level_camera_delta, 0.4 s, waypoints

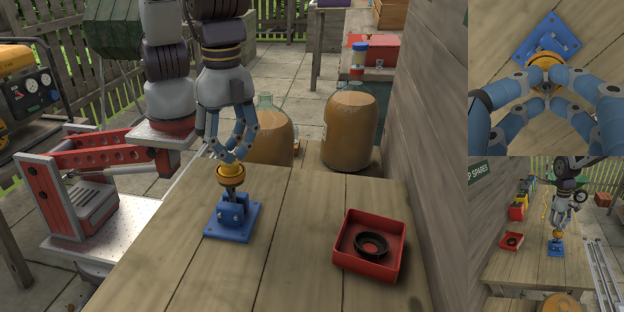R -24 288 502, 0 100 0, 88 0 48, 4, tips 18 -10 146, 18 10 146, -18 11 147, -18 -9 147. Base. Camera 452, -3 52 86, 100 5 0

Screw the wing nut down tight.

R500488500500500500512t500494500i500506500m500505500r500493500 B500500500
